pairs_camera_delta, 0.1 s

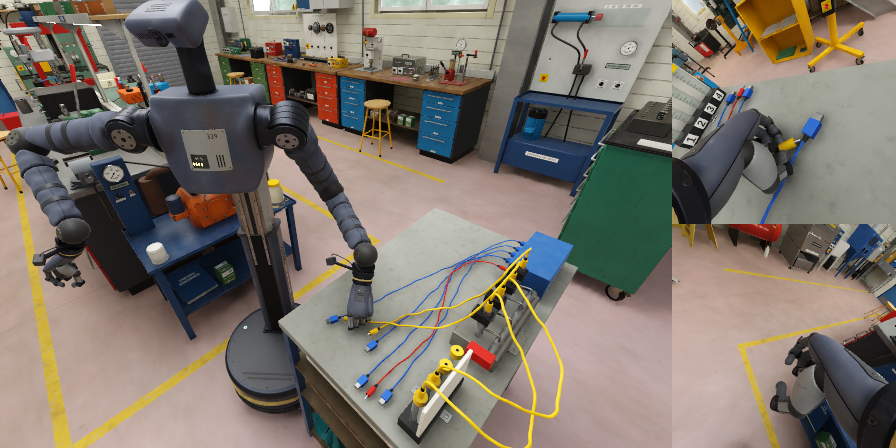R -827 197 957, 7 87 49, -99 1 13, 17, tips 17 25 106, 17 69 108, 6 43 74, -10 40 66, -21 40 59. L 50 306 959, -5 78 62, 12 -61 78, 0, tips 17 -37 105, 19 -58 106, 6 -43 69, -10 -40 61, -21 -40 54. Base. Camera 807, -4 -81 -59

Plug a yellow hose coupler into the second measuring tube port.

R: position x=+0 y=+0 z=+0 thumb thumb_x=+0 thumb_y=+0 thumb_z=+0 index index_x=+0 index_y=+0 index_z=+0 middle middle_x=+0 middle_y=+0 middle_z=+0 ring ring_x=+0 ring_y=+0 ring_z=+0 little little_x=+0 little_y=+0 little_z=+0 | L: position x=+0 y=+0 z=+0 rotation rx=+0.2 ry=+0.0 rz=+0.0 thumb thumb_x=+6 thumb_y=-29 thumb_z=-24 index index_x=+7 index_y=+29 index_z=-24 middle middle_x=+0 middle_y=+0 middle_z=-3 ring ring_x=+0 ring_y=+0 ring_z=-2 little little_x=+0 little_y=-1 little_z=-2 | base forward=+0 left=+0 turn_left=+0.0
